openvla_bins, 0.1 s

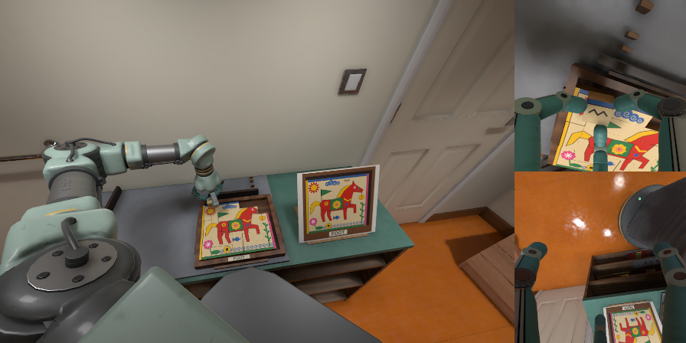R 453 287 159, 0 74 67, -85 -35 39, 142, tips 0 -82 147, 71 41 147, -71 41 147. L -176 110 734, 0 74 67, 52 -58 63, 37, tips 0 27 133, 22 -14 132, -23 -13 133. Base. Camera 1418, 0 -74 -68

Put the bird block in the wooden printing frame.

128 128 128 128 128 128 255 128 128 128 128 128 128 128 128 128 148 127 129 128 130 130 39 128 128 128 129 129 128 128 128 128 128 128 128
